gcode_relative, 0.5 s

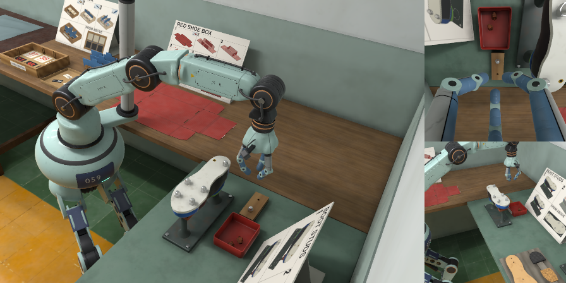R 554 308 211, 1 0 -100, -99 13 -1, 26, tips 0 -21 146, 19 11 147, -18 10 147. Camera 1125 -283 915, -64 48 -60, 57 82 5

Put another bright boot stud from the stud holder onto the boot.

G91 G1 X-10.7 Y23.1 Z-94.3 A0.0 B0.0 C0.0 S26.9
